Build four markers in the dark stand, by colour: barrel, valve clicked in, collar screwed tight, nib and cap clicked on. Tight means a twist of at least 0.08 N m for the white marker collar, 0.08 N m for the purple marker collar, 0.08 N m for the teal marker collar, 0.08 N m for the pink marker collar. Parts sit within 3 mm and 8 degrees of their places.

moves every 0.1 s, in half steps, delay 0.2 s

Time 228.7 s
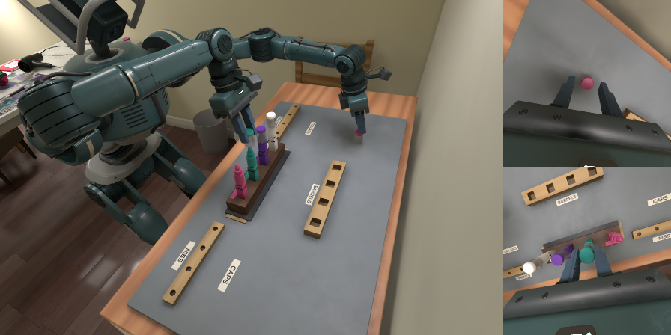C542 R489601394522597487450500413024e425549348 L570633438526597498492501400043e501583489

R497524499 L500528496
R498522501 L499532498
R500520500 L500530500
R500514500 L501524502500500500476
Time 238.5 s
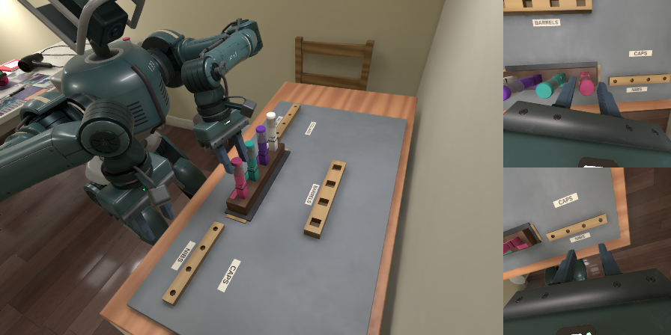C542 R449602333500600500450500413040e378566318 L482610378520597483435500424038e489566460

L498448514504502505500
L498442538510500511500
L497436561514498516500
L498434572518500520500e501460535
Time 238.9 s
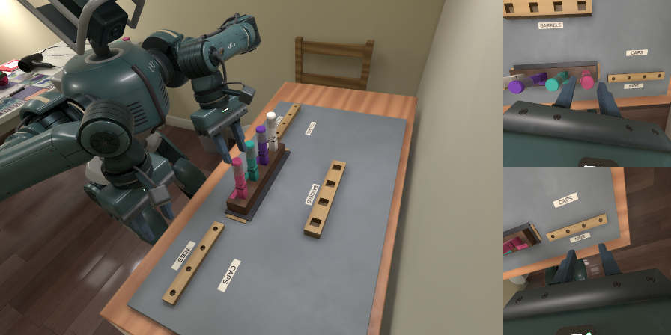C542 R449602333500600500450500413040e378566318 L482600381517597486435500424038e488562461

L498436572518500520500e493442541
L498450556514500516500e487446535
L498466538510500511500e489462523
L499484518505500506500e493480510
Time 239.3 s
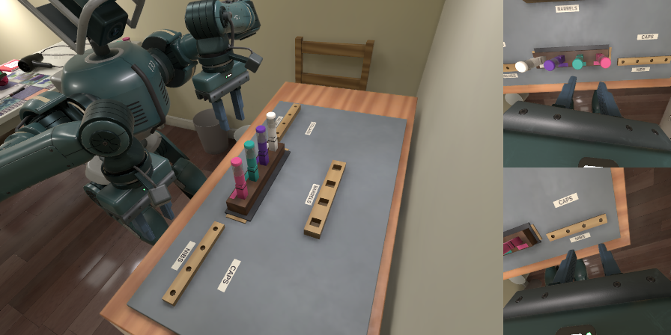C542 R449602333500600500450500413040e378566318 L481586395504600497435501424038e487552469

hold
hold
hold
hold
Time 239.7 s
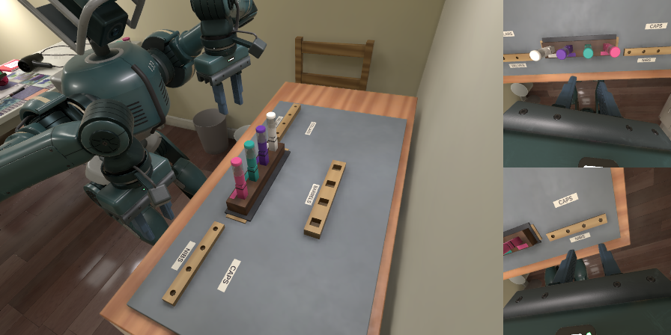C542 R449602333500600500450500413040e378566318 L481583398500600500435500424038e486550470

hold
L500502500
hold
hold
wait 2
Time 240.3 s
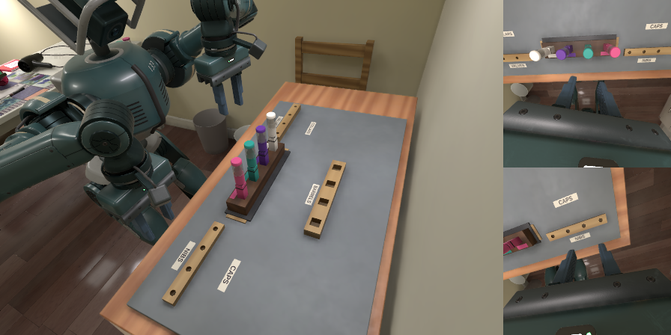C542 R449602333500600500450500413040e378566318 L481583398500600500435500424038e486550470

hold
hold
hold
hold
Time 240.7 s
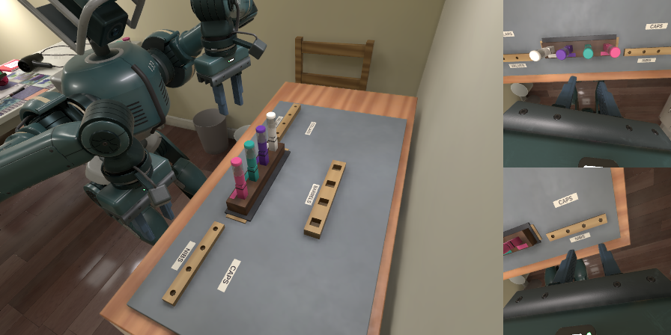C542 R449602333500600500450500413040e378566318 L481583398500600500435500424038e486550470

hold
hold
hold
hold
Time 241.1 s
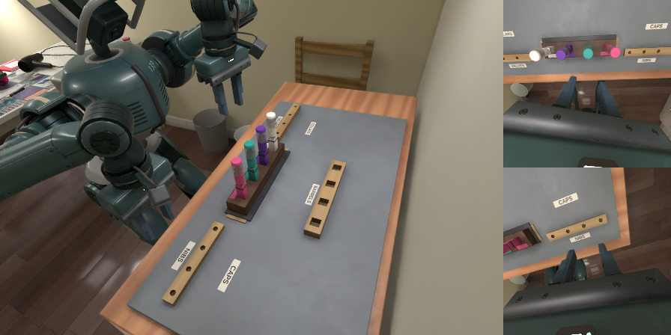C542 R449602333500600500450500413040e378566318 L481583398500600500435500424038e486550470

done
